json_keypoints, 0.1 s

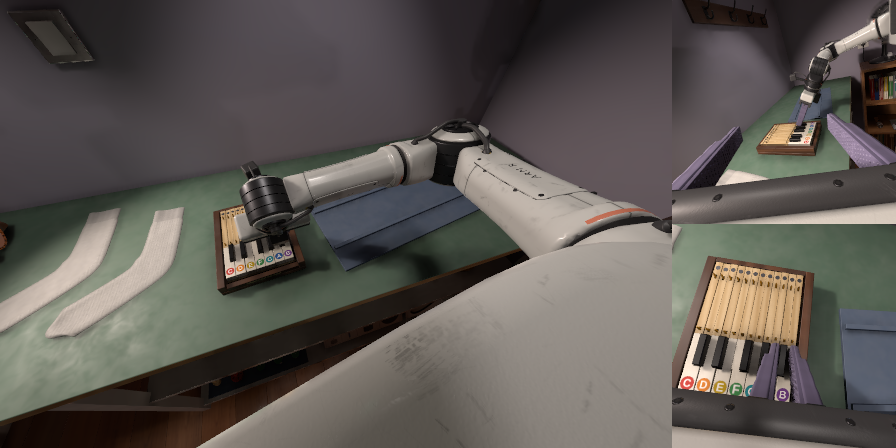R 511 -64 58, 50 -5 -87, -10 -100 0, 16. L 420 336 261, 30 -95 -12, -95 -28 -13, 128. Base. Head -27 50. Camera 139 -35 504, 57 -29 -77, -45 -89 0
{"right": {"points": [450.9, -58.1, 162.4, 512.3, -46.4, 58.5, 508.8, -82.2, 58.5]}, "left": {"points": [384.4, 449.7, 275.6, 349.8, 315.2, 251.1, 490.4, 356.9, 270.8]}, "base": [0.0, 0.0, 0.000], "head": [-0.471, 0.873]}

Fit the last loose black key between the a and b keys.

{"right": {"points": [451.3, -57.3, 163.9, 512.6, -46.5, 60.0, 509.3, -80.3, 60.0]}, "head": [-0.470, 0.873]}
